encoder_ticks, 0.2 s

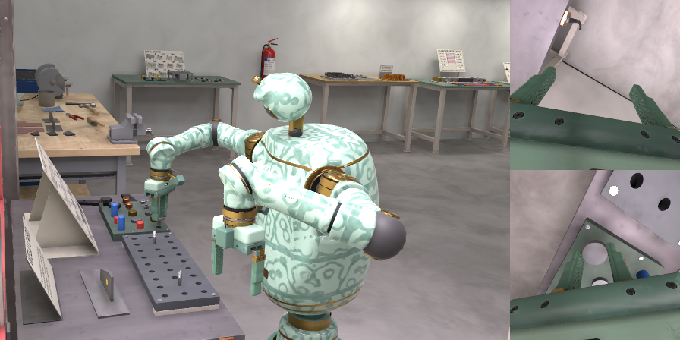R joints 93 87 -88 128 -126 104 -126, 363 -386 70, 0 0 -100, 72 70 0, 35. L joints 113 81 -84 118 150 -134 107, 390 399 196, -1 0 -100, -34 94 1, 110. Torso joints 277. Base. Camera 819 1518 728, -37 -90 -25, -93 36 6
3101,3041,1048,3505,613,3227,616,35,3330,2974,1088,3388,3754,528,3269,110,277,0,0,2048

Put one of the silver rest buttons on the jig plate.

3120,2963,1080,3536,610,3292,690,25,3330,2974,1088,3387,3754,528,3269,110,277,0,0,2048
